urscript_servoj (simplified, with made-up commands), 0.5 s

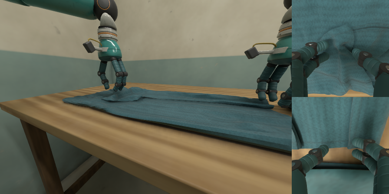R joints 118 50 -74 85 -86 92 -128, 571 -88 45, 0 0 -100, 98 18 0, 40, tips 0 -29 146, 12 28 147, -12 28 147. L joints 77 111 -42 127 -74 82 137, 393 358 62, 0 0 -100, -7 100 0, 40, tips 0 29 145, 12 -28 146, -12 -27 147. Torso joints 326. Base. Head 34 15. Camera 165 53 116, 80 55 -26, 57 -82 0
right: servoj([2.0569, 0.8714, -1.2945, 1.4915, -1.4979, 1.5971, -2.2405])
right: rq_move(173)
right: set_thumb([0.000, -0.029, 0.146])
right: set_index([0.012, 0.028, 0.147])
right: set_middle([-0.012, 0.028, 0.147])
left: servoj([1.3409, 1.9308, -0.7376, 2.2196, -1.2954, 1.4308, 2.3949])
left: rq_move(175)
left: set_thumb([0.000, 0.029, 0.145])
left: set_index([0.012, -0.028, 0.146])
left: set_middle([-0.012, -0.027, 0.147])
set_torso([0.326])
set_base([0.000, 0.000, 0.0000])
set_head([0.6016, 0.2605])

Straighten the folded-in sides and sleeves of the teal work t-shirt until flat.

right: servoj([2.0906, 0.8741, -1.2775, 1.4840, -1.4731, 1.6357, -2.2396])
right: rq_move(172)
right: set_thumb([0.000, -0.030, 0.145])
right: set_index([0.012, 0.028, 0.146])
right: set_middle([-0.012, 0.028, 0.146])
left: servoj([1.3844, 1.9411, -0.6872, 2.1825, -1.2341, 1.5121, 2.1994])
left: rq_move(173)
left: set_middle([-0.012, -0.028, 0.146])
